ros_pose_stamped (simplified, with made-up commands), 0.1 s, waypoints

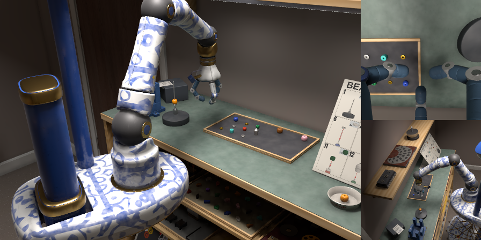R 449 255 115, 0 0 -100, 18 98 0, 34, tips 0 -29 133, 20 11 133, -20 12 133. Base. Camera -231 -987 694, 37 83 -42, 90 -43 -5
pose: {position: {x: 0.4489, y: 0.2547, z: 0.1150}, orientation: {x: 0.090, y: 0.996, z: -0.001, w: 0.001}}
gripper: {position: 0.0341}
thumb: {thumb_x: 0.0000, thumb_y: -0.0287, thumb_z: 0.1333}
index: {index_x: 0.0199, index_y: 0.0112, index_z: 0.1327}
middle: {middle_x: -0.0205, middle_y: 0.0119, middle_z: 0.1330}
base: {forward: 0.0000, left: 0.0000, turn_left: 0.000}

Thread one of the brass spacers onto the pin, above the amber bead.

pose: {position: {x: 0.4689, y: 0.2231, z: 0.0809}, orientation: {x: 0.093, y: 0.996, z: -0.001, w: 0.003}}
gripper: {position: 0.0236}
thumb: {thumb_x: 0.0000, thumb_y: -0.0193, thumb_z: 0.1324}
index: {index_x: 0.0175, index_y: 0.0095, index_z: 0.1325}
middle: {middle_x: -0.0165, middle_y: 0.0099, middle_z: 0.1330}
base: {forward: -0.0001, left: 0.0000, turn_left: 0.000}
